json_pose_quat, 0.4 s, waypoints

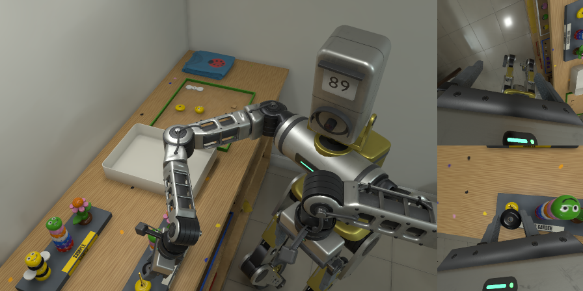R 563 -121 146, 38 -32 -87, -64 -77 0, 43. L 358 186 400, 0 0 -100, 0 -100 0, 110. Base. Camera 720 382 1069, -44 -58 -69, -80 61 1
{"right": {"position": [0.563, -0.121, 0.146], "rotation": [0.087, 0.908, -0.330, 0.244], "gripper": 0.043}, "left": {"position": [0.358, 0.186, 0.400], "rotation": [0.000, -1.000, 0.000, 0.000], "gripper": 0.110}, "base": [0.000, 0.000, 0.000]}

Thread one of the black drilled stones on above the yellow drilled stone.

{"right": {"position": [0.567, -0.125, 0.144], "rotation": [0.087, 0.908, -0.331, 0.243], "gripper": 0.035}}
